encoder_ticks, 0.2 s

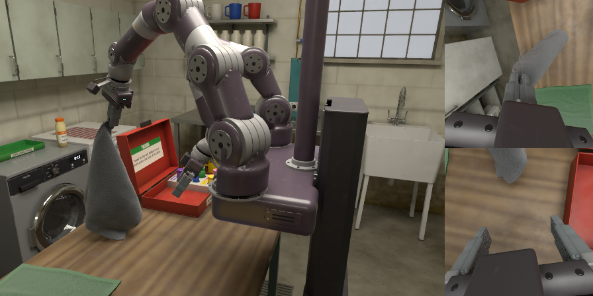R joints -18 26 35 136 0 -51 0, 349 -96 178, 53 17 -83, 31 -95 0, 94. L joints -24 26 6 86 -1 39 -90, 541 -25 401, 36 -15 -92, -83 40 -39, 4. Torso joints 901. Base. Camera -116 814 623, 31 -91 -29, -94 -33 1
1844,2341,2448,3597,2048,1472,2044,94,1771,2344,2112,3028,2036,2497,1020,4,901,0,0,2048

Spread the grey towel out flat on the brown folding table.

1844,2340,2448,3598,2048,1473,2044,94,1762,2304,2103,3043,2041,2511,941,0,901,0,0,2048
